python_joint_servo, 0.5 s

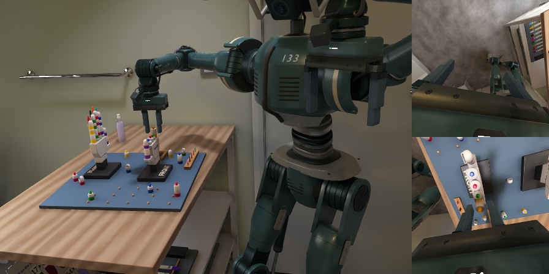R joints 110 90 -107 126 -88 92 -9, 325 -377 169, 0 0 -100, 71 -71 0, 32. L joints -3 120 23 105 124 -99 25, 352 386 373, 0 0 -100, 0 -100 0, 110. Torso joints 439. Base. Camera 891 771 552, -53 -78 -32, -81 58 -7
right.servo_j([1.916, 1.569, -1.867, 2.202, -1.542, 1.605, -0.153])
right.gripper.move(0.032)
left.servo_j([-0.053, 2.097, 0.400, 1.830, 2.170, -1.720, 0.429])
left.gripper.move(0.110)
torso.move(0.439)
base.move(0.000, 0.000, 0.000)

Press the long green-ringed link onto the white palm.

right.servo_j([1.939, 1.690, -1.783, 2.138, -1.523, 1.718, -0.330])
left.servo_j([-0.052, 2.097, 0.400, 1.831, 2.170, -1.720, 0.431])
